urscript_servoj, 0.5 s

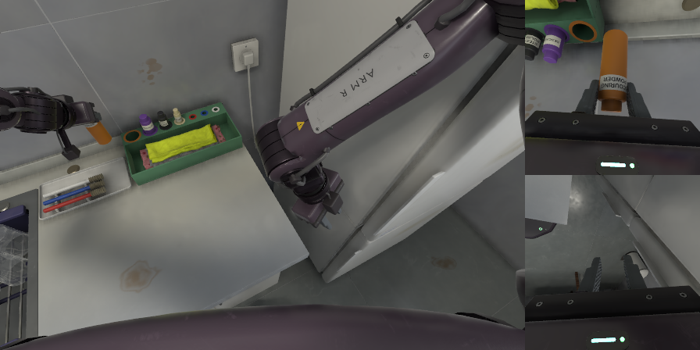R joints 121 3 -139 116 -64 20 -41, 363 -171 128, -8 -47 -88, 75 -61 26, 32. L joints 74 70 -83 87 -39 -24 107, 658 447 180, 69 14 -71, -20 98 0, 39. Torso joints 759. Base. Camera 127 0 658, 56 -3 -83, -5 -100 0
servoj([2.1085, 0.0459, -2.4220, 2.0212, -1.1146, 0.3566, -0.7119]) # right
rq_move(180) # right
servoj([1.2928, 1.2213, -1.4500, 1.5256, -0.6771, -0.4115, 1.8735]) # left
rq_move(165) # left
set_torso([0.759])
set_base([0.000, 0.000, 0.0000])

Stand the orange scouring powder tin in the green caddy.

servoj([2.1094, 0.0452, -2.4199, 2.0234, -1.1156, 0.3570, -0.7088]) # right
servoj([1.3132, 1.0445, -1.4931, 1.3840, -0.6414, -0.3681, 1.8094]) # left
rq_move(183) # left
set_base([0.000, 0.000, -0.0006])
